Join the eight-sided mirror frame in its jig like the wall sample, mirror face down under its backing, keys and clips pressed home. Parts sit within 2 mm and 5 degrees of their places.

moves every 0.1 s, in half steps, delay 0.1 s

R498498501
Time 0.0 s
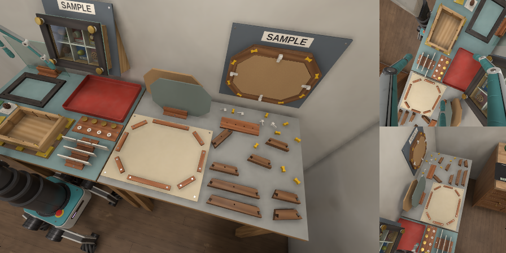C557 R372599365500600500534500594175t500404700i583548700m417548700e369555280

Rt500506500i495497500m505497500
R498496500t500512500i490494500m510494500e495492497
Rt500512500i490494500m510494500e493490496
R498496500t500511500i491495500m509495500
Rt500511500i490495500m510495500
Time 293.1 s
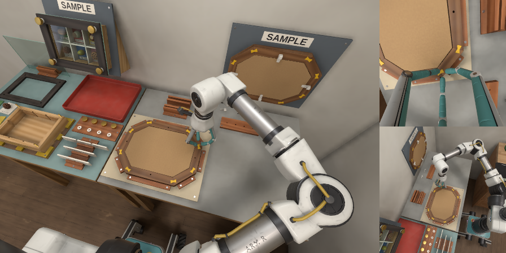C557 R515671341498600502580501560018t500485699i513507699m486507699e572606270

hold
Rt500500501i501501501
hold
hold
R504496501500510500500t500497500i502501500m497502500
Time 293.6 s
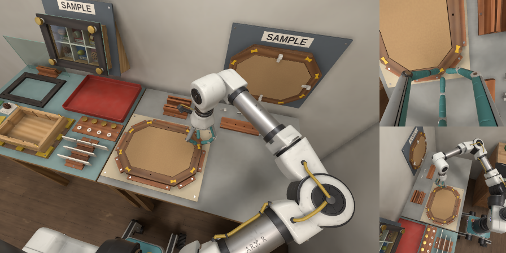C557 R515668341498600502580501560020t500484700i514508700m486507699e571605270

R515496505500520500500i503501500
R532498512502542501500t500497500m497502500
R548498517502562501500i501501500e511502481
R566498522502584501500e511502475
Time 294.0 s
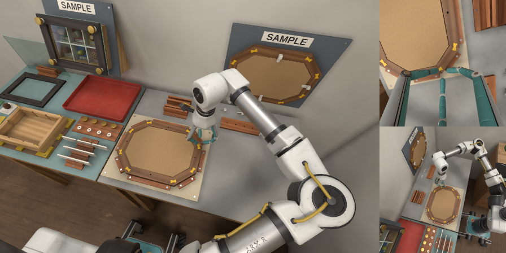C557 R517668342498600502585501552026t500481700i517509700m483509699e572605269

R577496526502598501500e512498474
R583498529502608501500
R589496531503612503500
R587496530503612503500
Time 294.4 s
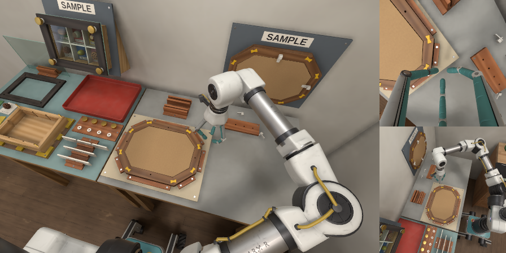C557 R529668346498600504600502505027t500481700i517510700m483510699e573605266

R590498530503614503500
R589498531503614503500e505504491
R589498531505614504500e504502493
R587496530505612504500e502500494
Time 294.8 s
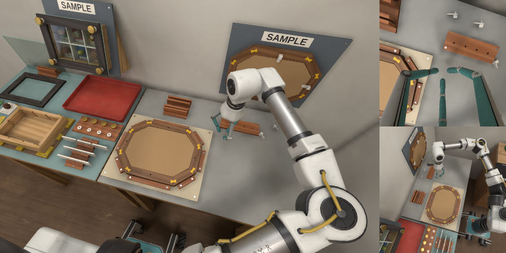C557 R543668351499600506584504446027t500481700i517510700m483510699e575606263

R589496528506612505500e501502498
R589498531506614505500e500504503
R589496531506614505500e498504509
R589496531506614508500e497506513
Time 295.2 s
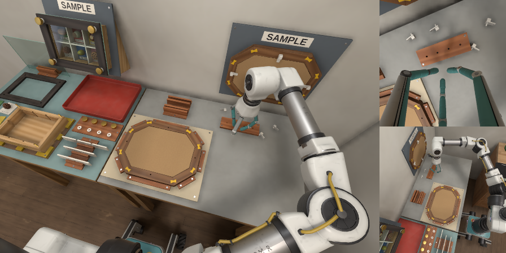C557 R558668356500600508537508407027t500481700i517510700m483510699e575605262

R589496531506612508500e495504515
R589498528506612508500e492502519
R589498528506612508500
R587498530508614509500
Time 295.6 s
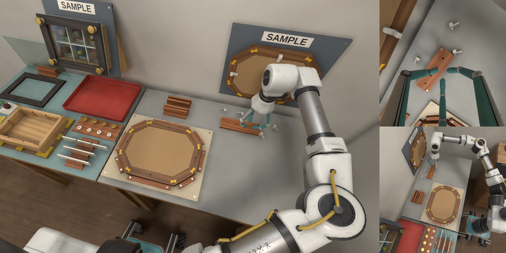C557 R573668361501599511475511404027t500481700i517510700m483510699e574605264

R589496531508614512500
R587496530508612512500
R586496529508610512500
R577496526508600509500
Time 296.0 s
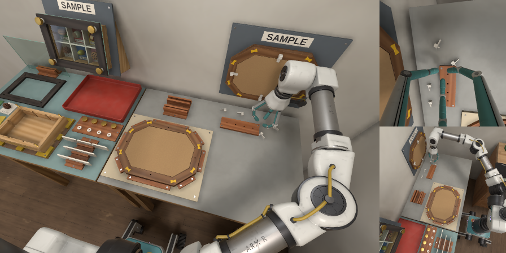C557 R587668367502599513423510437027t500481700i517510700m483510699e573606268

R567498523506588508500
R549500516505564507500
R532506509505544504500
hold
